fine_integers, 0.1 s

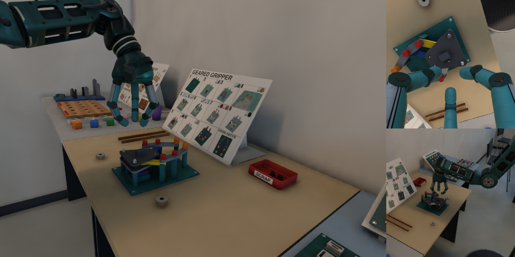R 507 75 159, 2 1 -100, -62 79 0, 32, tips 0 -24 153, 21 12 152, -21 12 152. Base. Camera 333 -452 318, 53 79 -31, 84 -53 7
50733,7533,15917,-10228,29513,99,3196,0,-2443,15265,2088,1206,15210,-2104,1215,15223,0,0,0

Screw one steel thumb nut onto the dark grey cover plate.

49515,10562,15112,-12389,28696,55,3196,0,-2456,15267,2086,1243,15209,-2096,1264,15298,5,0,6
